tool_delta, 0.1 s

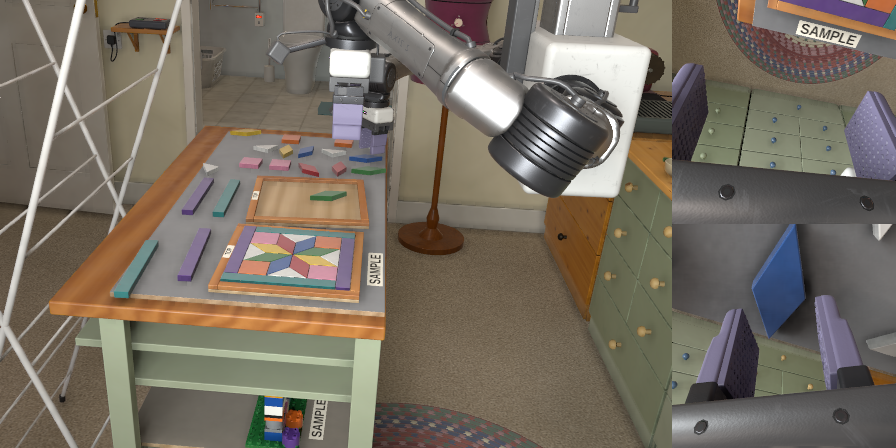R 112 514 1614, -1 100 0, -50 0 87, 41. L 27 263 943, 0 100 0, 2 0 100, 94. Base. Camera 1419, 2 41 91, 100 -5 0

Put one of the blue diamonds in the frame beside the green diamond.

R500500510500500500500 L500500500
